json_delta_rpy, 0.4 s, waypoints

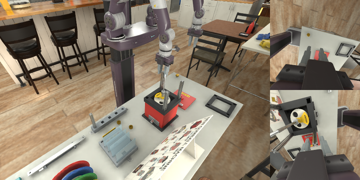R 416 -128 294, 0 1 -100, -100 3 0, 36. L 354 313 321, 0 0 -100, 100 5 0, 30. Base. Camera 835 -742 772, -57 52 -64, 69 73 -2

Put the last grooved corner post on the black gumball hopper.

{"right": {"position": {"x": -13.4, "y": -28.7, "z": 50.0}, "rotation": {"roll": 0.1, "pitch": 0.0, "yaw": 0.0}}, "left": {"position": {"x": 0.1, "y": -0.7, "z": 0.1}, "rotation": {"roll": 0.2, "pitch": -0.2, "yaw": 0.0}}, "base": {"forward": -0.2, "left": 0.2, "turn_left": 0.0}}
